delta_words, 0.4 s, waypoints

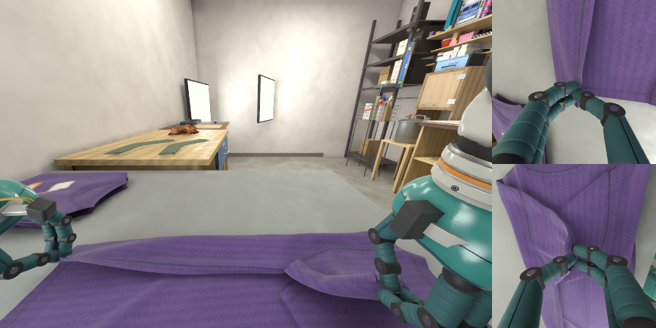R 174 204 133, 0 98 18, 2 18 -98, 0, tips 0 -5 142, 12 7 144, -12 7 144. L -319 229 206, -1 93 36, 1 36 -93, 0, tips 0 6 145, 12 -2 147, -12 -3 146. Base. Head 0 20. Camera 283, 0 34 94, 100 0 0

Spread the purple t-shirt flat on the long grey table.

R down 27 near 21 tipaway 1t500522485i500480489m500480489 L down 12 near 7 tipaway 4t500469479i500527483m500523485 E500500
